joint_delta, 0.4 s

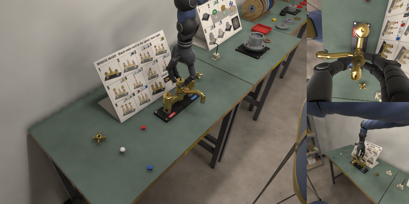R joints 89 56 -108 119 -74 -9 164, 614 -323 158, 0 1 -100, 98 -21 0, 30, tips 0 -26 176, 15 26 178, -15 26 178. Torso joints 899. Camera 313 507 844, 34 -64 -69, -88 -47 0

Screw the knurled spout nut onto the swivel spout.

R504498492500503497365508t500495500i500504500m500505500 T501
